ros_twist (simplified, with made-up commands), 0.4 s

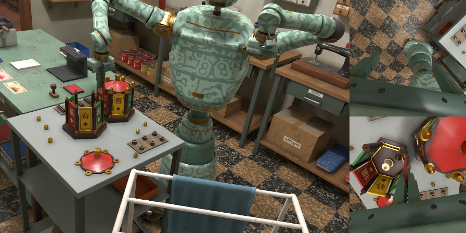R 407 -396 207, -1 0 -100, -89 45 1, 4. L 353 239 409, 1 0 -100, 0 -100 0, 110. Base. Camera 1612 238 852, -85 -20 -50, -30 95 13

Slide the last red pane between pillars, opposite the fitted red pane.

right_twist: {linear: {x: 0.000, y: -0.001, z: -0.096}, angular: {x: 0.00, y: 0.00, z: 0.00}}
right_gripper: {position: 0.000}
left_twist: {linear: {x: 0.000, y: 0.000, z: 0.000}, angular: {x: 0.00, y: 0.00, z: 0.00}}
left_gripper: {position: 0.110}
cmd_vel: {linear: {x: 0.000, y: 0.000}, angular: {z: 0.000}}
